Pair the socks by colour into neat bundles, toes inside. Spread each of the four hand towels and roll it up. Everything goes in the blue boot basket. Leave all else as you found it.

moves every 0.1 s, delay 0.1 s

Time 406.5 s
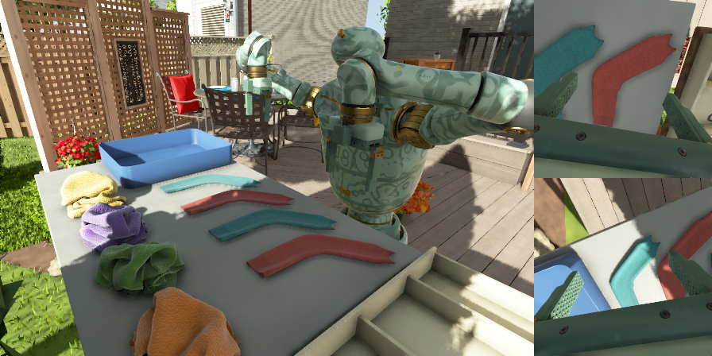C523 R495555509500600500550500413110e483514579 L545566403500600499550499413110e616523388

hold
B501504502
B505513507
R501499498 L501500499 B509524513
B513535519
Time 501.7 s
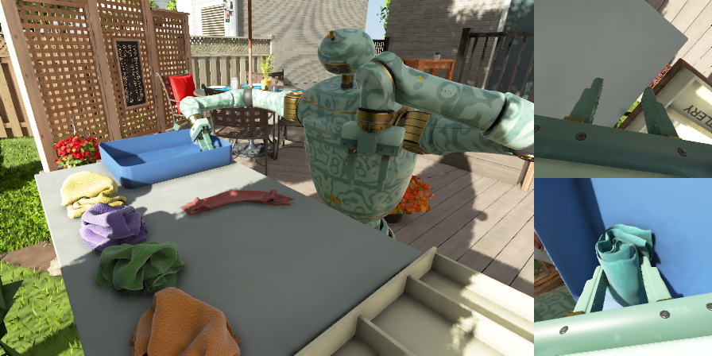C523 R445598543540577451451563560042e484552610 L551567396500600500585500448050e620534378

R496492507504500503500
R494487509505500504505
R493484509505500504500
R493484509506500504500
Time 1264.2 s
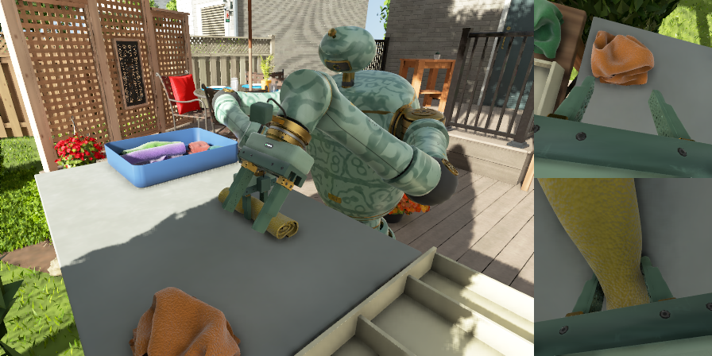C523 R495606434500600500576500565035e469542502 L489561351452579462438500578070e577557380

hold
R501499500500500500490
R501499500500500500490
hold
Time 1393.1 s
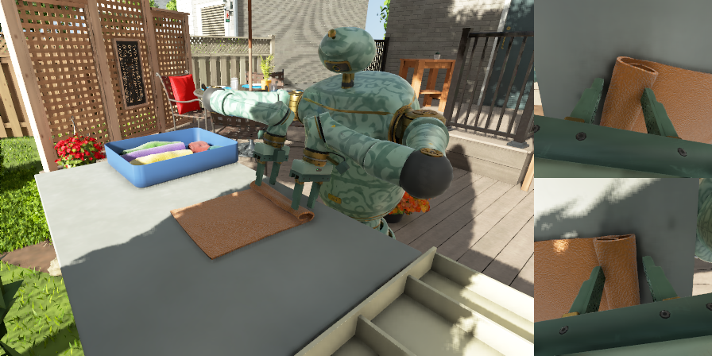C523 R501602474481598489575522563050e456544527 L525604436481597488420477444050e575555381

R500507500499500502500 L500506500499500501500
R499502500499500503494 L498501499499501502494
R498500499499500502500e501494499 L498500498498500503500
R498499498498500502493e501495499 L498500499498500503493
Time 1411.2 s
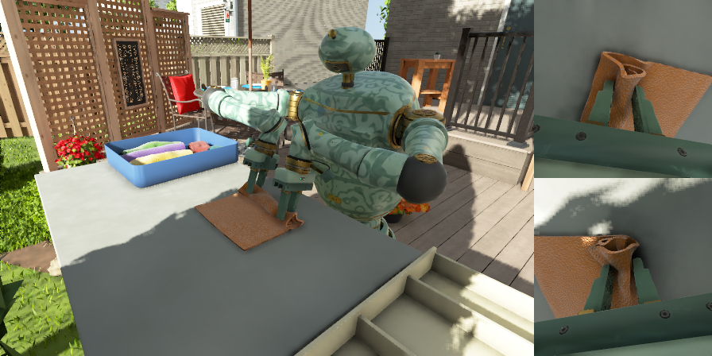C523 R491604466474595480565532569026e456543528 L512604427478596482429471436025e573556382

R497500498
R498500499500500501500e501495499 L499502498499500501500
R498500499500500501500
hold
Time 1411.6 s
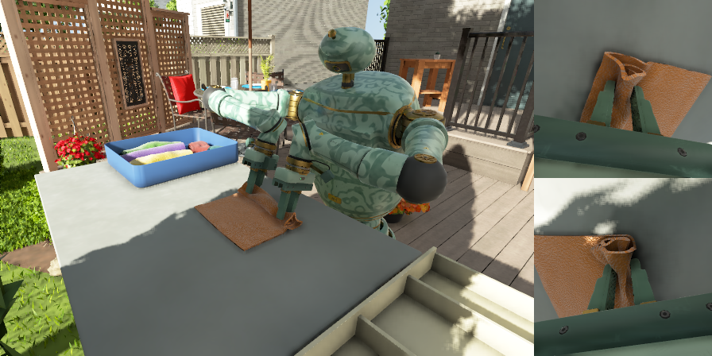C523 R491604465473594479564534569020e456541528 L511604427476595481429469437022e573557382

hold
R500501500500500500494 L500503499500500500491
L499502499
R499500500 L499502498
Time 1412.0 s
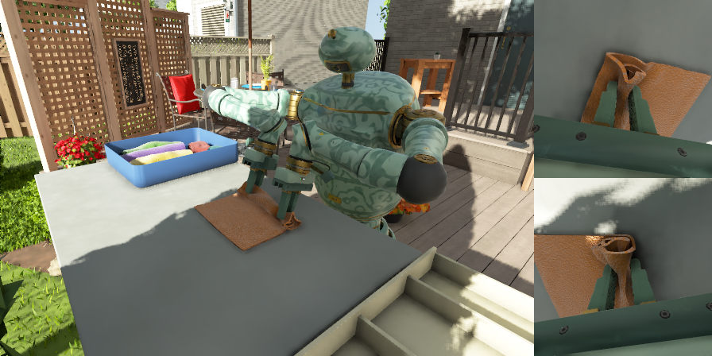C523 R491604465473594479564534569016e456541528 L511604427475595481429469437015e573557382

L499502498499500500493
R499501500 L500502499499500500493
hold
hold
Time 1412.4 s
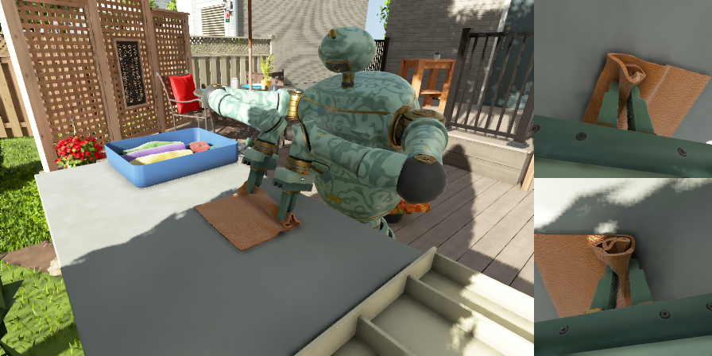C523 R490603465473594479564534569016e456541528 L511604426475595480429468437012e573557382

hold
R500500500 L500500500
hold
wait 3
R500500500500500500492 L500501500500500500505
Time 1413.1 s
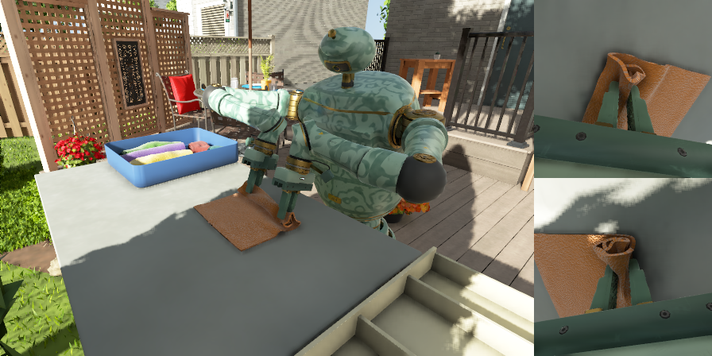C523 R490603465473594479564534569016e456541528 L511604426475595480429468437012e573556382

hold
R500501501500500500496
L501501500
R500501501500500500496
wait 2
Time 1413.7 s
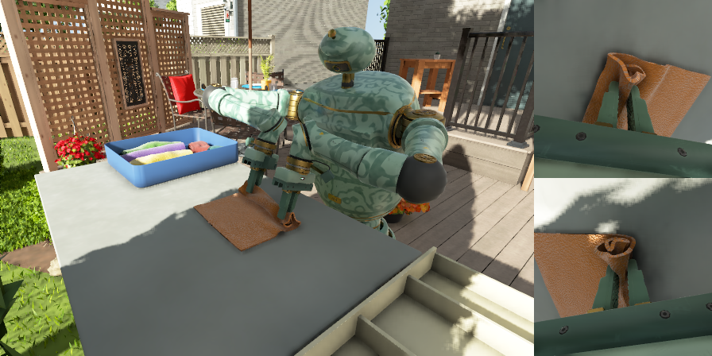C523 R490603465472594478564535569013e456541528 L511604427475595480429468438012e573556382

R500501501501500500492 L501501501500500500492
hold
R500502501500500499496 L501501500500500500497
hold
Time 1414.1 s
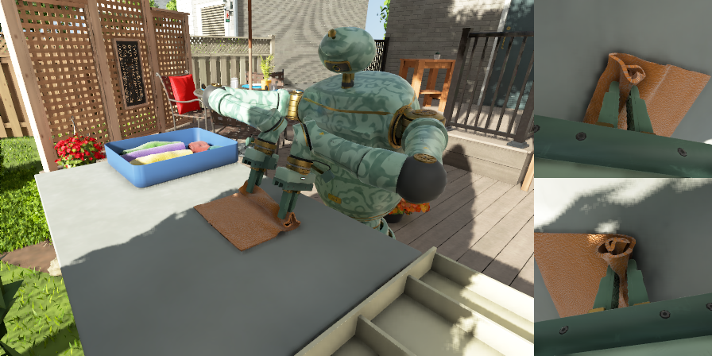C523 R490603465473594478564535569012e456541529 L512604427474595480429467438012e573556382

R500501501501501500500 L501502501500500499496
hold
R500501501501500500504 L501501500
hold
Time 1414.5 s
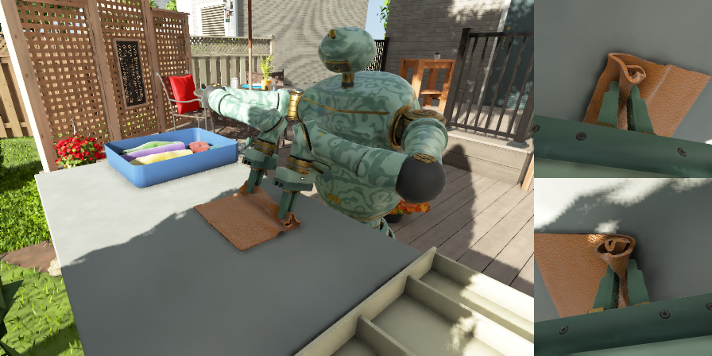C523 R490603465472594479564535569012e456541528 L512604427475595479429467438012e573556382

hold
R502500502503500495490 L506500504504499496500
R503499503506501491500 L511499509507499492500
R504499503508501490494 L513498510508499491500
R504498503508500490495 L513497510508500490500
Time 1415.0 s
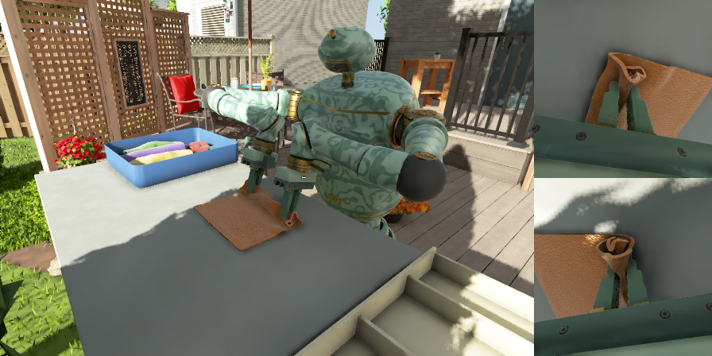C523 R491603465480597484566526570011e456542529 L514604429482597485427476435012e573554382

R504496503508500489500 L512495509509500490490
R503495504509500488500 L510493509509500489500
R503494503509500488500 L509492508509500489495
R503493503509500489500 L509492507509500489500
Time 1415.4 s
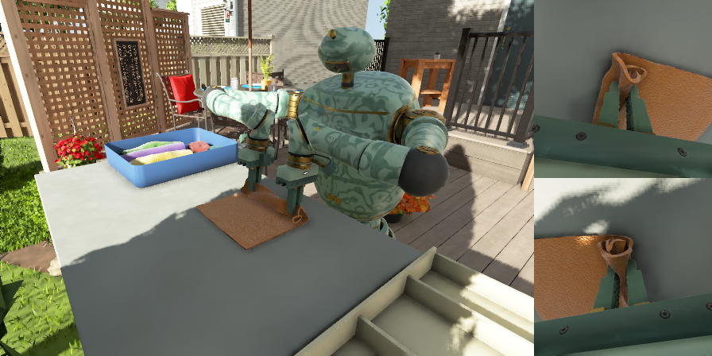C523 R492601466496600496569506572011e456543529 L519601433497600498425496433010e573551382

R504493502509500489500 L510492507509500489500
R504493502509500489500 L509492507509500489500
R502495502509500489500 L506495505508500489500
R501498501509500489500 L504498503508500489500
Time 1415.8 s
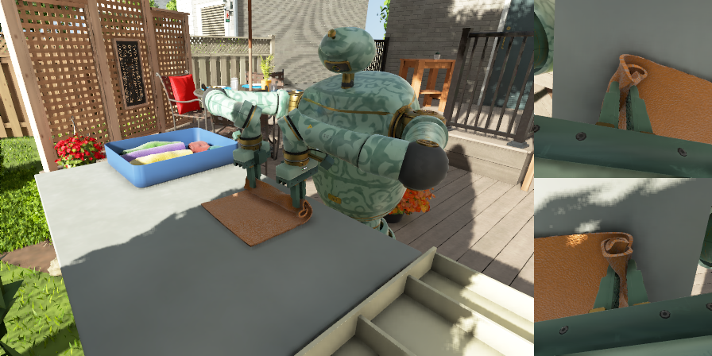C523 R494598467512599510568485572011e456543527 L523598436513599511427517434010e572549382

R501499500509500489500 L503498502509500489500
R500499500509500489500 L503498502509500489500
R500499501509500489500 L503499502509500490500e496505502
R500499501509500489500 L502499502509500490500
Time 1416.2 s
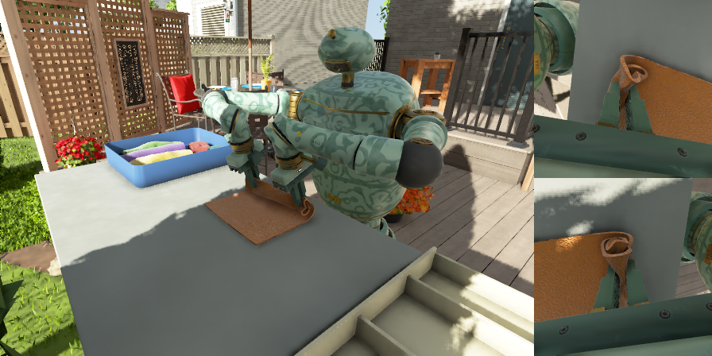C523 R494597467529593523563464568011e457545523 L524598436529593523431537438010e570550383

R499502499508500490500 L500502500508500490500
R497506498507500492500 L497506497506500491500
R494507496505500495500 L490507491504500494500
R492505494 L483507486
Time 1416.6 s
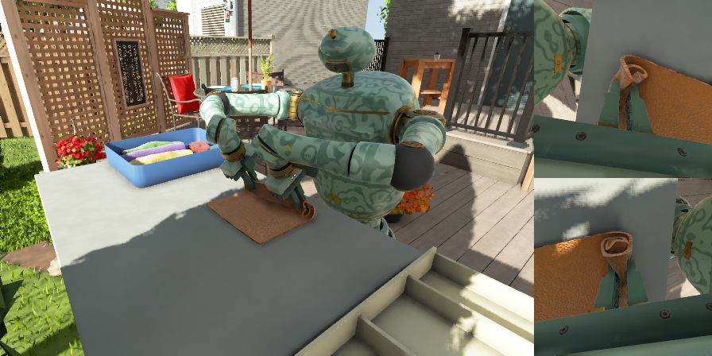C523 R493599466541585533557448563010e459547519 L523599436541585533437553443010e566552385

R492504494 L484505486500500500500
R494503496 L489504490
R496503497 L492503492
R496503497499500501510 L492503493500500501510e497496502
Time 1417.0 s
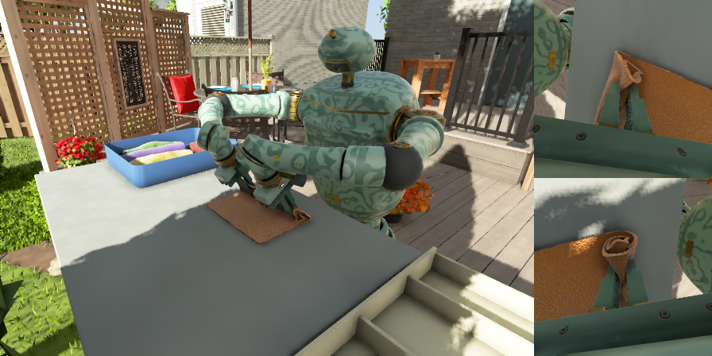C523 R490601464542584534557447563011e460547517 L517602430542584534438554443010e563552387

R495502497499500502509 L493502495499500502509e497494502
R495501497498500503514 L494500497498500502519
R496500496497500503500 L495499497497500503500
R495500496497500503518 L495499496497500503508
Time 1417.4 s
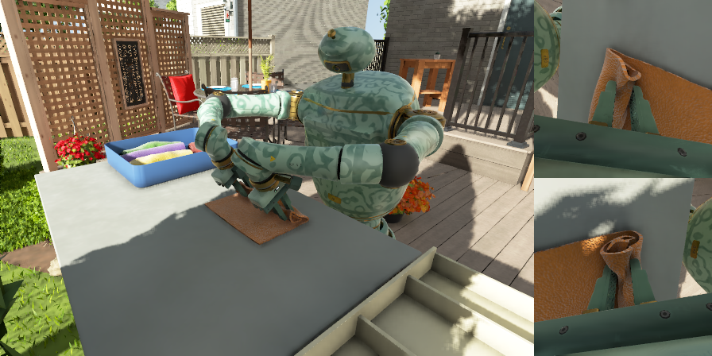C523 R487602462539586532558450564034e460546516 L513602428540586532437551442035e562551388

R494499495498500503500 L495499496498500503500
R494498495498500503503 L495498495498500503504
R495498495 L495498495
R495498495498500502503 L495498495498500502500
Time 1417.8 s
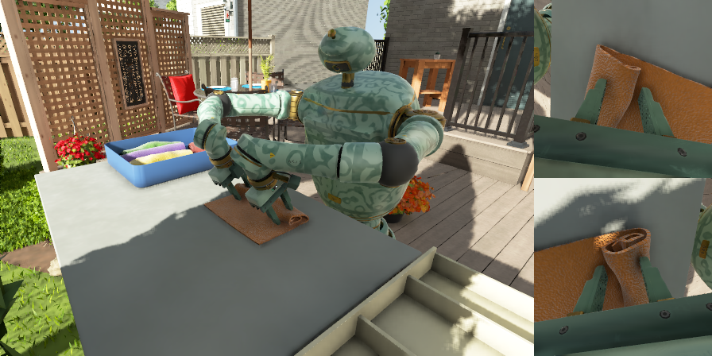C523 R485601460536589529560454566042e460545516 L511602426536589529434546440042e562550388

R494499495497500503500 L494499495497500503500
R495499495497500504500 L495499495497500504505
R495499495497500505500 L495499496497500505500
R495498496496500506500 L496499495496500506500
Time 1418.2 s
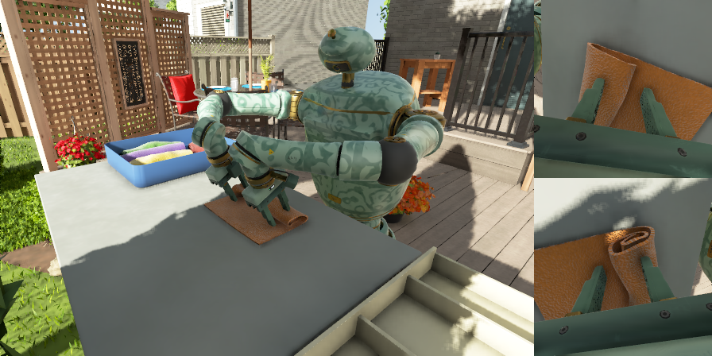C523 R482601457532591526562460567045e460544515 L508602423532591526432541439047e562550388

R496494497493500508500 L497495496493500508500
R498490498491500510503 L497491498491500510500
R499488498491500511500 L498488499490500511500
R498489499491500511500 L499488499491500512503
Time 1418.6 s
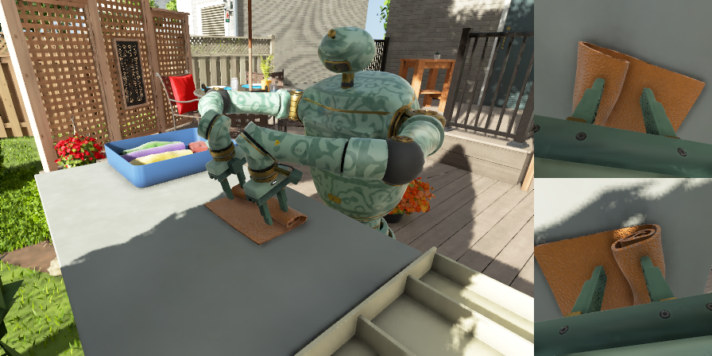C523 R481598456519597515567476571048e459541520 L507599422519597516428525435047e565548386

R501491501491500512500 L502491501491500512500
R506492504491500512500 L506493504491500511500
R508493505490500512500 L507493506490500512500
R507493505490500512504 L507493506490500512500
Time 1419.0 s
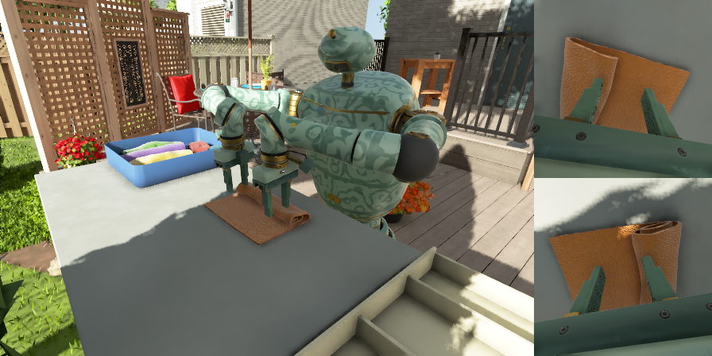C523 R482595457501600501569498572048e457538525 L508595423501600502426502433050e571545383

R507493505491500511500 L507494505491500511500
R507493505492500511500 L507494505492500510503
R504495503495500507500 L505496503495500507500
hold
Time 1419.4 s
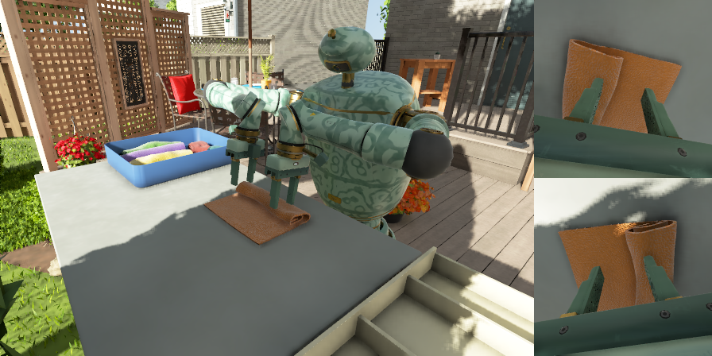C523 R485592459485598488568519571052e457536528 L511593425485598489427481434053e574543382

hold
hold
hold
hold
hold
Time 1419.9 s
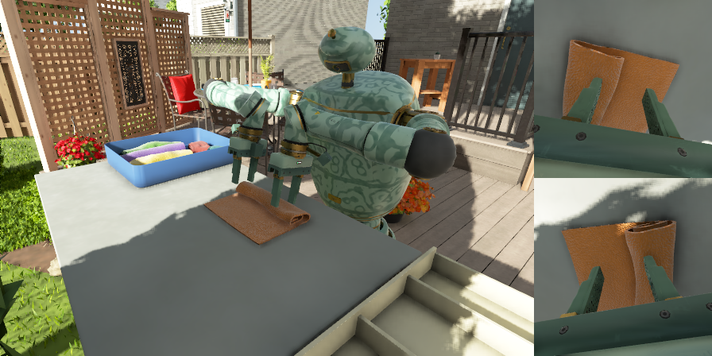C523 R485592459484598487568520571052e457536528 L511593425484598488427480435053e574544382

R509507508499500501503 L509506508499500499507
R517513515499499502507 L517513516499500500514
R519515518499499502500 L520515520499500500500
R518515517499500501500 L519515518
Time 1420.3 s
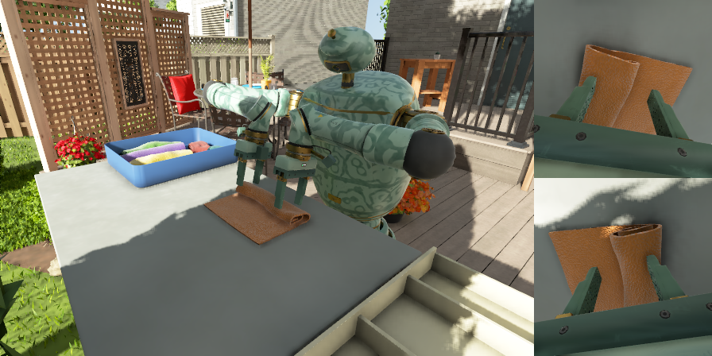C523 R490596464482597486566522571059e456538529 L516597430484598487427479435067e574544382

R511514511 L512514511
R504513504500500500500 L505514504e499513499
R501513501 L501514501
R500513500500500500493 L500512500500500500492
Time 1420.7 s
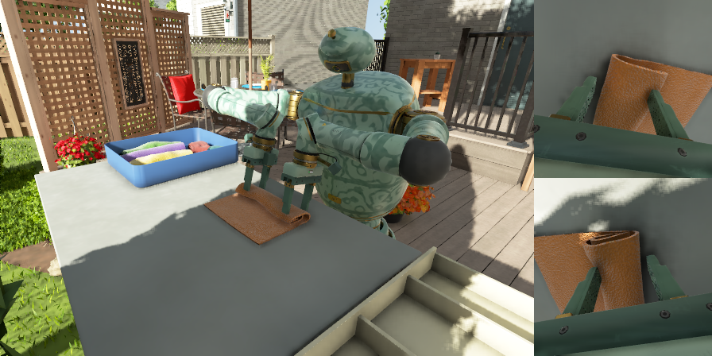C523 R493603467482597485567523571060e456542529 L520604433484598487427480435067e573549382

R499507500499500501500 L499506499499500501500
R498502499498500502493 L498502498498500502485
R498500498498500502500 L497501497498500502500
R498500498499500502491 L497501498498500502490
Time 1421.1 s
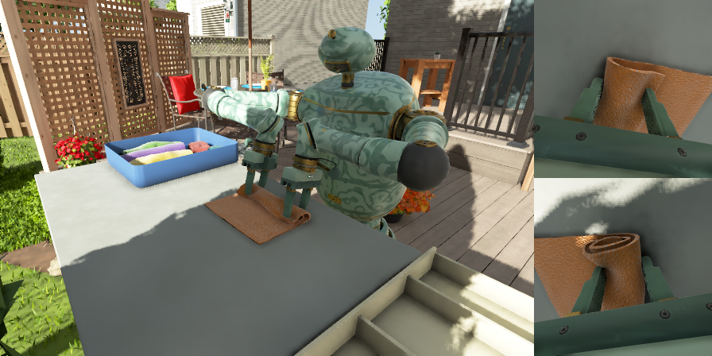C523 R492605466479596483566526570045e456543529 L519605432482597484428476435051e573550382

R497500498499500503500e501495498 L497500497498500502500
R497500498498500503495e501495499 L497500497499500502493
R497499498 L497500497499500502500
R498500498499500501493 L498500498499500501492
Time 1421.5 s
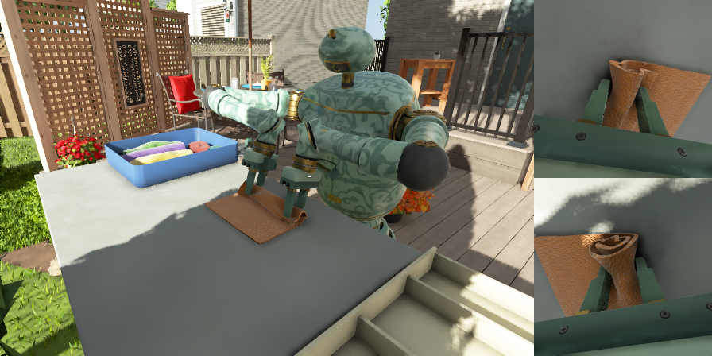C523 R491604465476595481565530570032e456542529 L517605431478596482429472436034e573550382

R498499498499500501500 L498500498499500501500
R498499498499500501493 L498500498499500501492
R498499498499500502500 L497500498
R498500499 L497500498499500501500
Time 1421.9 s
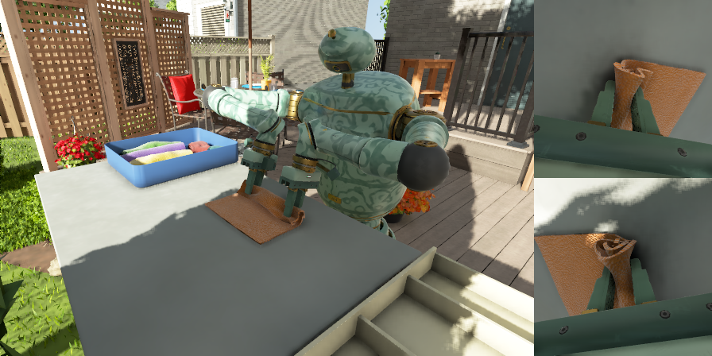C523 R490604464474594480564533569021e456541528 L516605430477595480429470436021e573550382

R498500499
hold
L500501499500500500496
R500500500499500500492 L500501499500500500492
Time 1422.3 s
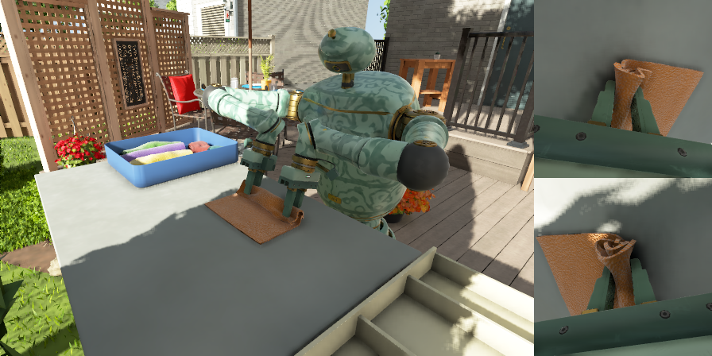C523 R490604464474594479564533569021e456541528 L516604430476595480429469437020e573550382

hold
R500500500 L499501499
R500500500
hold
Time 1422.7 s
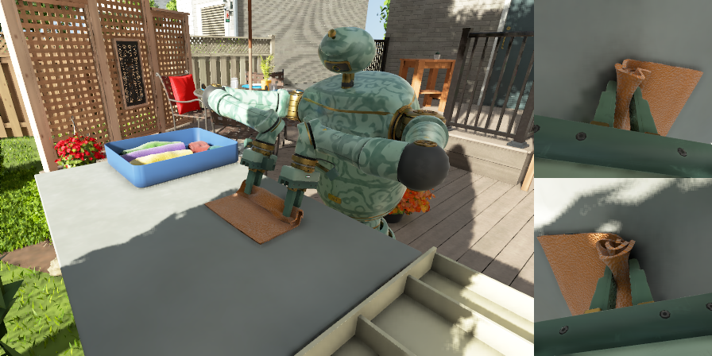C523 R490604464474594479564534569017e456541529 L516604430476595480429469437017e573550382

R500500500501500500492 L500501499500500500490
hold
R500500500 L500502499500500500495
hold
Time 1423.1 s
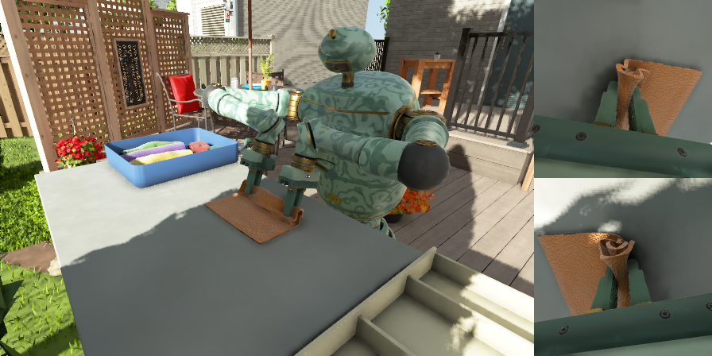C523 R489604464474594479564533569014e456541528 L515604430476595480429469437016e573550382

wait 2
L500501499500500500493
hold
L500502499500500500504
hold
R500500500500500499492 L500501499500500499490
R501499500503500496500 L501500500503500496500
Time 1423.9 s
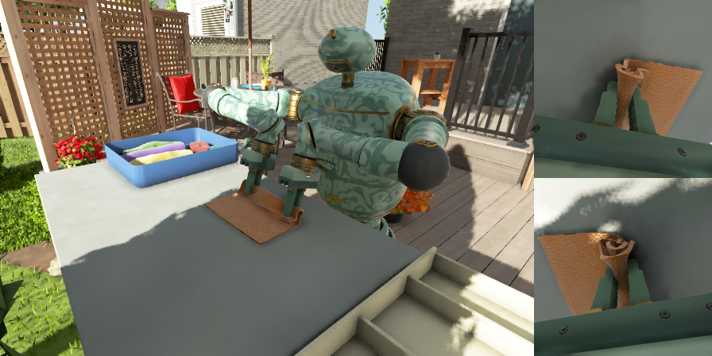C523 R489603464474594479565533569013e456541529 L515604430476595480429469437015e573550382

R502497501506499493500 L502499501506500493493
R503497502507499491500 L503499502507500492500
R503496503507500490500 L504497503508500491500
R502494503508500490500 L504495503508500490500
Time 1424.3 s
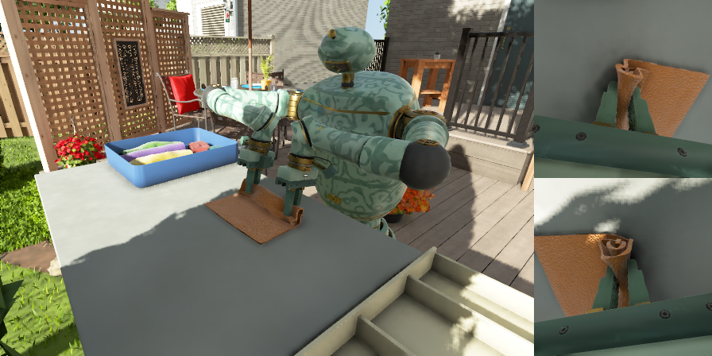C523 R490602464486598488567518572013e456542529 L516603430488599490426484435014e573549382

R502493502509500490500 L503493502508500489500
R503492501509500489500 L503492502509500489500
R503492501508500489500 L503492502509500490500
R503492502509500489500 L503491502509500490500
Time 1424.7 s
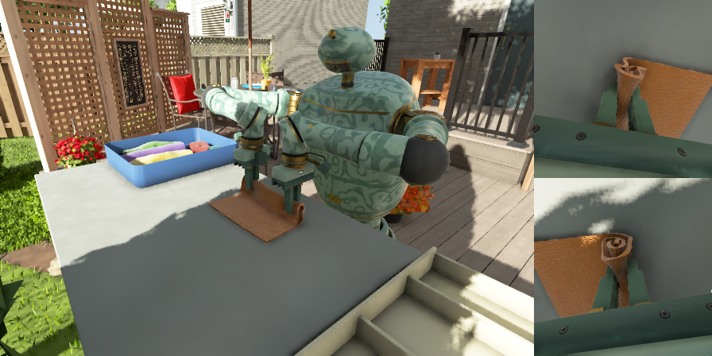C523 R491599465502600501568498573013e456542528 L518600431503600503425504434014e572547382

R502493502509500489500 L502491502509500489500
R501495501509500489500 L501495501508500489500
R501498501509500489500 L501498500508500489500
R501499501509500489500 L501499500508500489500
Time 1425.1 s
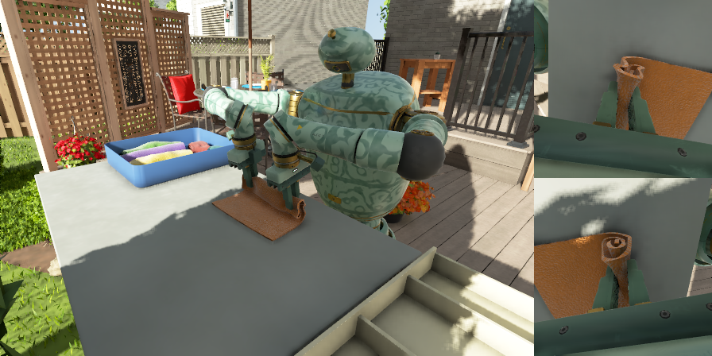C523 R492597465519597515566477571013e457542525 L518598431520597515428525436014e570545384

R500499500509500489500 L500498501509500490500
R500498500509500489500 L500498500509500490500
R500499500508500489500 L501499499508500489500
R499503500508500490500 L499502499507500490500e491507505
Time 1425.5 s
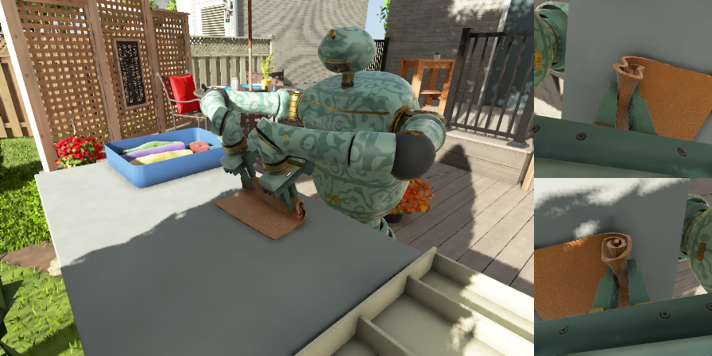C523 R491596465534590527561457567013e458543521 L518597431535590527433544440014e566546386

R497506499507500491500 L497505498506499493500
R494507495505500495500 L495506495
R492506493 L493506493
R493504495 L494505494
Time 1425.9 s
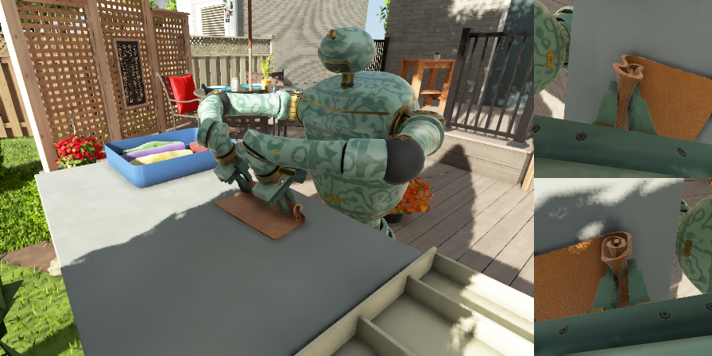C523 R489599463542585533557447563013e460545516 L515600429540586532437551442014e563549387

R495503497 L496504497
R496502497 L497503498
R496502497499500500510 L497503497499500501510
R495502497498500502509 L496502496498500502509
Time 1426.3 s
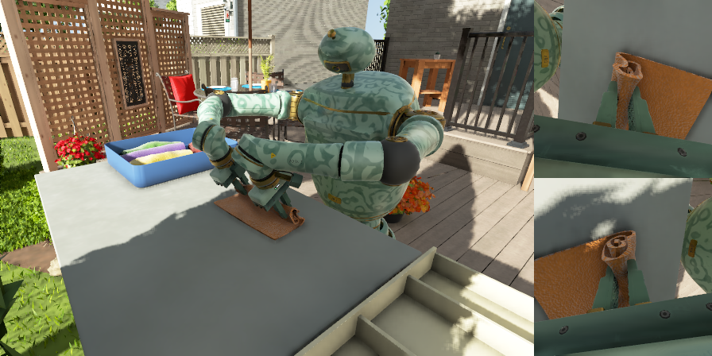C523 R487601461541585532557448564019e460545515 L514602428539586532436550442025e562550388

R495501497498500503519 L495501496497500503514
R495500496497500504500 L494500496496500504500
R494500495497500504515 L494500495496500505505
R494499495498500503500 L495499495
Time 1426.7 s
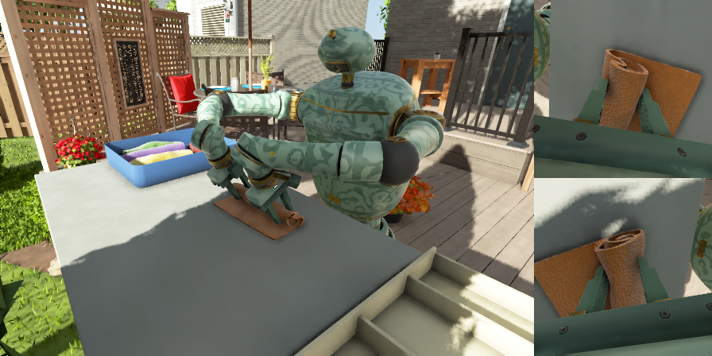C523 R484601459537588529559453566042e460545515 L511602426534590527434544439042e562550388

R495498495499500502503 L495499495499500502503
R495498495499500501500 L494498495
R494498495499500501500 L494498494499500502503
R494499495498500503500 L494499494498500503500
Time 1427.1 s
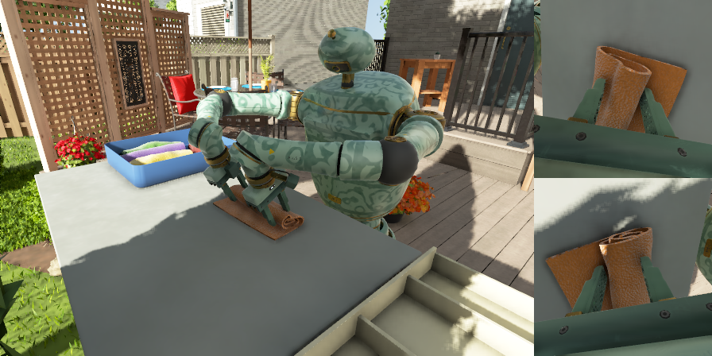C523 R481601457535589528560456566045e461544514 L508601423532591526433541439048e561549388

R494499494497500504505 L494499494497500504500
R494499494496500505500 L494499495496500504500
R494498495496500505500 L494498495496500505500
R496494496494500508500 L496494497494500508500
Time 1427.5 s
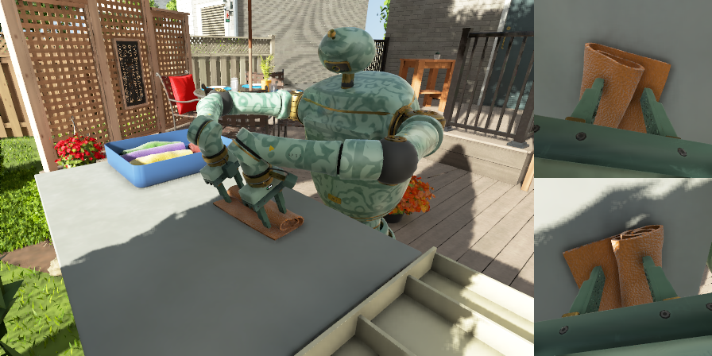C523 R478600454529593523563463568050e461543514 L505601420526594521430534437048e562549388

R497490497491500511500 L498490498491500510500
R498488499490500512500 L499488499490500511500
R499488500490500511500 L499488500491500512500
R503490501491500511500 L503491502491500512500
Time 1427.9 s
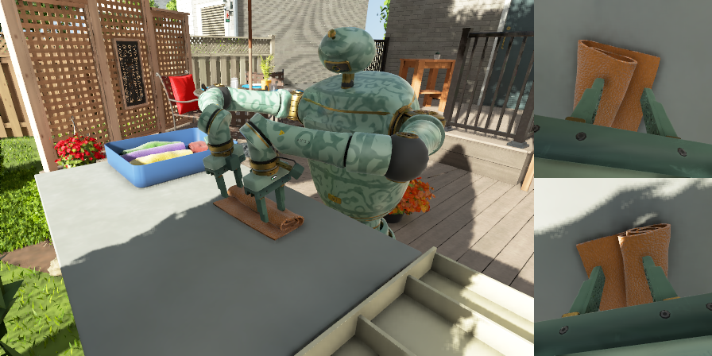C523 R477596453513599509568485572050e459539520 L504597420510599508426513434048e566547385

R507493504491500512500 L507493504491500512503
R508493506491500512500 L508493506491500511500e512499494
R507493506491500512503 L508493506490500511500
R508493506490500512500 L508493506490500512500
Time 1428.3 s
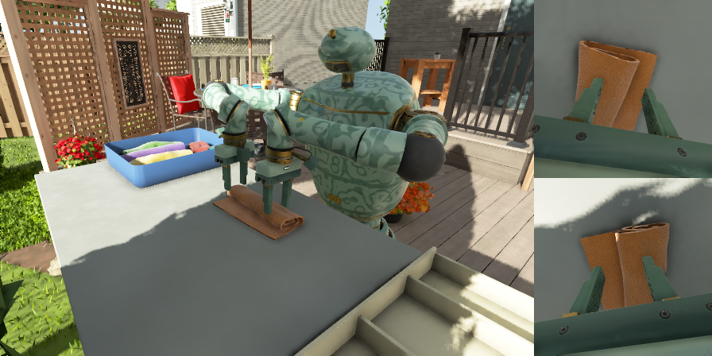C523 R480593455494600495568508573052e458536526 L507594422492599494426490434051e572545383

R508493505491500511500 L508493506492500511500
R505495503495500506500 L505496504495500506500
L502499501
R500500500500499500500
